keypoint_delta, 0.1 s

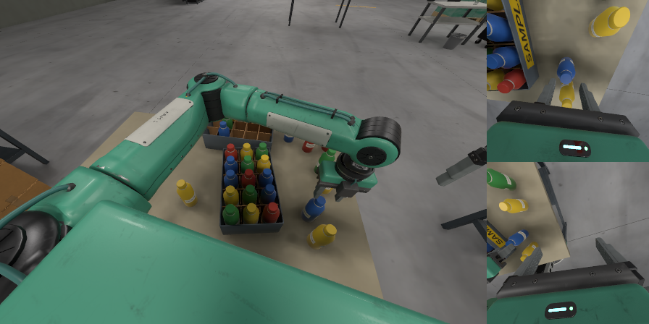R 480 291 165, 0 100 0, 95 0 -31, 110. L 236 417 210, 0 100 0, 98 0 -18, 48. Base. Head 18 51. Camera 588, 0 78 62, 100 0 0

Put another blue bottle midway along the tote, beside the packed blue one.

R500500500500500500500500500 L497510503501501499501501499 B500500500 E499500
